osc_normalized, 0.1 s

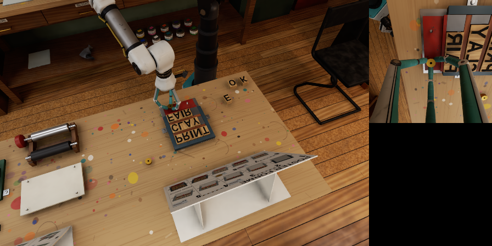R 145 -594 28, 2 1 -100, 39 -92 0, 19, tips 0 -15 198, 16 8 199, -12 8 198. Base. Camera 559 -1060 839, -32 44 -84, 83 55 -3

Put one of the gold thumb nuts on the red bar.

[0.000, 0.003, 0.000, 0.011, -0.010, -0.360, 0.96, 0.000, 0.000, 0.000, -0.003, 0.007, 0.006, 0.000, 0.000, 0.000, 0.000, 0.000, 0.000]
